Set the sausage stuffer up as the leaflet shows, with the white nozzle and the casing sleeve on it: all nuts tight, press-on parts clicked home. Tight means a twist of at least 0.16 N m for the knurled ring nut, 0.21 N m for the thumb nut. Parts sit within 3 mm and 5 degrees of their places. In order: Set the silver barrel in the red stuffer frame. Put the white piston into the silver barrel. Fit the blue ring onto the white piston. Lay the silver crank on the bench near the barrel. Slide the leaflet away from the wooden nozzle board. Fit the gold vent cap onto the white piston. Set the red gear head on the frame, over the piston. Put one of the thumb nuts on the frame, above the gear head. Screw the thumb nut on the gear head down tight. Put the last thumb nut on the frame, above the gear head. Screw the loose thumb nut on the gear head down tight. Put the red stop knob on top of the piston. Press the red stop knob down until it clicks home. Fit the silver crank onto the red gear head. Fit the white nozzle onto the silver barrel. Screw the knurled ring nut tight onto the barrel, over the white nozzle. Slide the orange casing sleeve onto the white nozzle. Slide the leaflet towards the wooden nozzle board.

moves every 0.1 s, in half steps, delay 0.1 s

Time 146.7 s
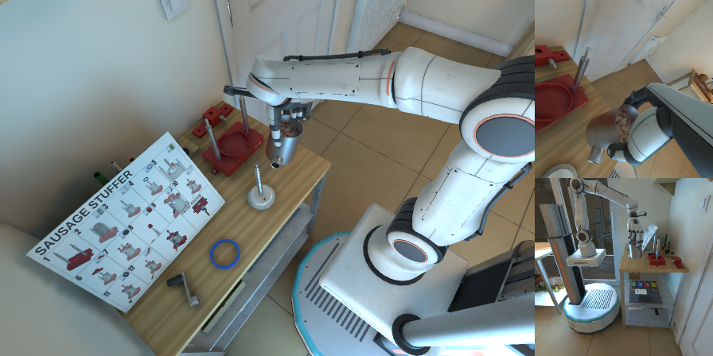C559 R503669395502599484534515593090t524518677i534629678m509630678r486561579l469559572e573566314

R431472467511440502500
R427474475512440499500
R420476487512440496500
R412480500512442496500
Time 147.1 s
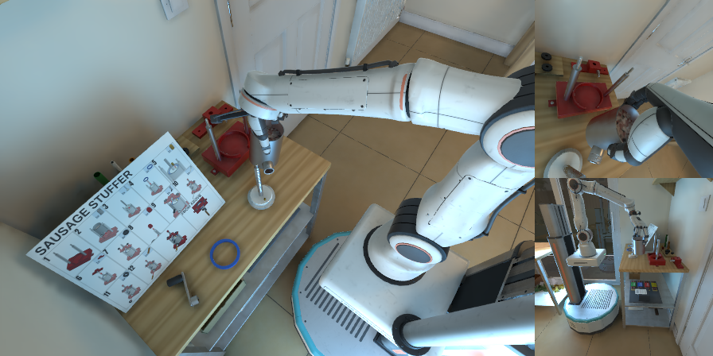C559 R489665389508599494489507599090t524518677i534628678m509630678r486561579l469559572e577566311

R407488516513446494500
R408496532512454492500
R415506546512460492500
R425512557512468492500
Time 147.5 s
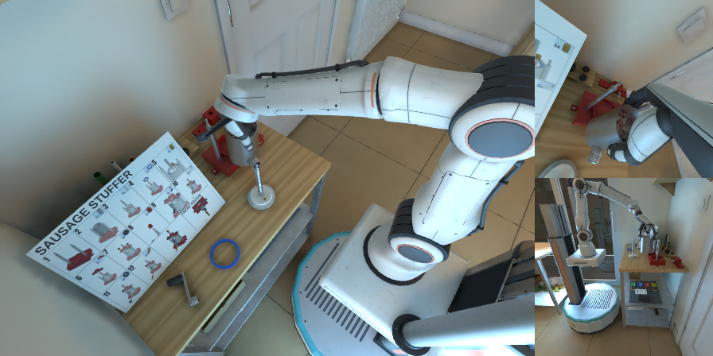C559 R468664391517598509447501585090t524518677i534628678m509630678r486561579l469559572e567567316

R440514554510476493500
R451510546509482496500
R463502531507488500500
hold
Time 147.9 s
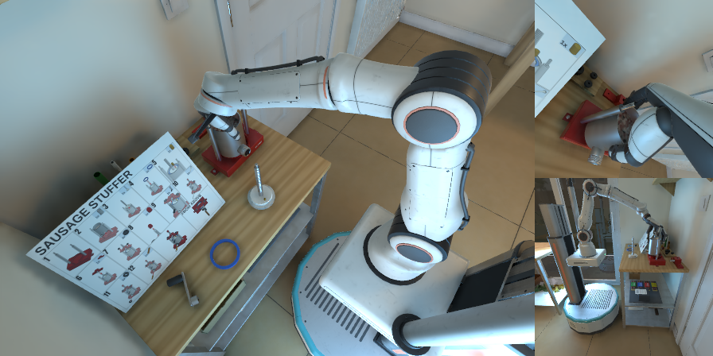C559 R457669402522596518432502573090t520516677i534627678m509629678r486561579l469559572e553571324

Rt506557484i497474499m499471495
hold
hold
R507482503502500503500
